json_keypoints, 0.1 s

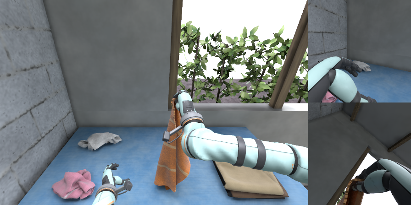R 587 -81 1329, 94 15 -29, 30 -4 95, 0, tips 13 38 105, 19 43 106, 3 41 105. L 503 129 1042, 67 -41 -62, -65 -73 -22, 62, tips 12 -2 105, 18 -77 105, 3 -77 105. Base. Head 0 24. Camera 95 -1 1546, 90 0 -43, 0 -100 0
{"right": {"points": [473.7, -99.3, 1363.9, 584.1, -80.4, 1319.7, 590.1, -81.2, 1338.7], "thumb": [13.2, 38.0, 104.7], "index": [18.9, 43.1, 105.8], "middle": [3.4, 40.8, 105.2]}, "left": {"points": [422.3, 178.4, 1115.5, 476.5, 99.2, 1032.5, 529.7, 159.1, 1050.9], "thumb": [12.1, -2.0, 104.5], "index": [18.2, -77.1, 105.1], "middle": [2.9, -76.6, 104.7]}, "base": [0.0, 0.0, 0.000], "head": [0.002, 0.422]}

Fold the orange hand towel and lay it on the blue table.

{"right": {"points": [474.0, -85.9, 1368.7, 585.5, -70.2, 1326.1, 591.2, -71.0, 1345.3], "thumb": [19.4, 78.9, 75.6], "index": [13.4, 13.4, 86.6], "middle": [5.3, 26.1, 96.3]}, "left": {"points": [418.5, 169.6, 1097.3, 469.1, 85.0, 1015.8, 524.8, 152.7, 1028.3], "thumb": [12.7, 1.1, 104.5], "index": [18.2, -80.6, 105.1], "middle": [3.8, -79.7, 104.7]}, "base": [-0.1, -0.1, 0.000]}
